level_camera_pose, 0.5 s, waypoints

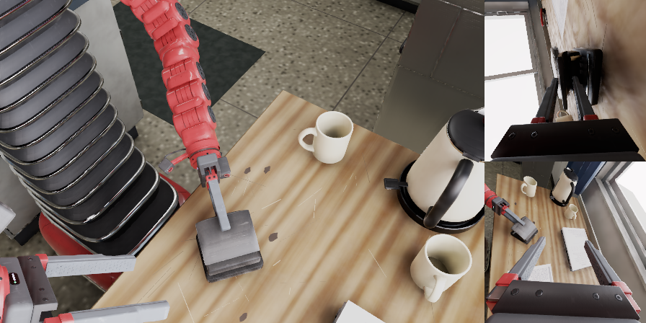R -118 467 166, 77 57 29, 57 -39 -72, 80. L -43 756 385, 28 26 -93, -7 97 25, 28. Camera 1617, -1 81 58, 100 1 0
R470617292577557529557461428080 L489689346528526407493597525028

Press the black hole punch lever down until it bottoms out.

R470617292577557529557460428080 L487684355525546415487589544028
